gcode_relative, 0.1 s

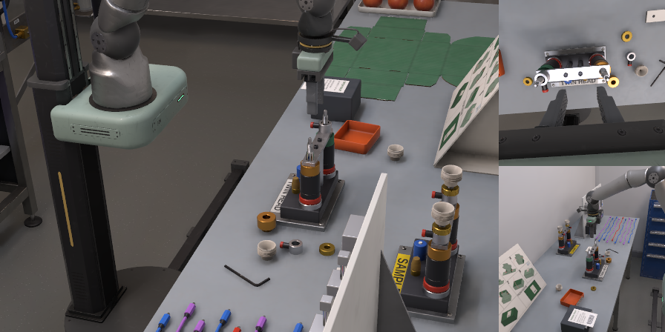R 564 -161 258, 0 0 -100, 0 -100 0, 42. Base. Camera 940 -1644 999, -29 82 -50, 95 31 -4

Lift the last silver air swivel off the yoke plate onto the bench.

G91 G1 X0.4 Y21.6 Z-6.9
